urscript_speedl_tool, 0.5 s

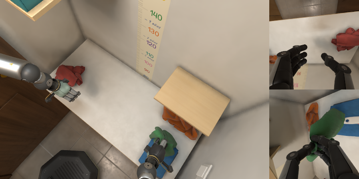R 147 909 56, 41 75 53, -47 67 -58, 1, tips 0 -6 143, 23 1 144, 0 13 148, -23 4 145. L -344 913 330, 20 97 14, -68 4 74, 40, tips 0 29 145, 23 -28 147, 0 -28 146, -23 -28 147. Base. Camera 1176, 1 94 35, 100 -1 0

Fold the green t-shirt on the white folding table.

speedl(in_tool([-0.146, -0.036, -0.021, -0.05, 0.00, 0.12]), a=5) # right
rq_move(255) # right
set_thumb([0.000, 0.000, 0.000]) # right
set_index([0.000, 0.000, 0.000]) # right
set_middle([0.000, 0.000, 0.000]) # right
set_ring([0.000, 0.000, 0.000]) # right
speedl(in_tool([0.000, 0.000, 0.000, 0.00, 0.00, 0.00]), a=5) # left
rq_move(175) # left
set_thumb([0.000, 0.000, 0.000]) # left
set_index([0.000, 0.000, 0.000]) # left
set_middle([0.000, 0.000, 0.000]) # left
set_ring([0.000, 0.000, 0.000]) # left
set_base([0.000, 0.000, 0.000])
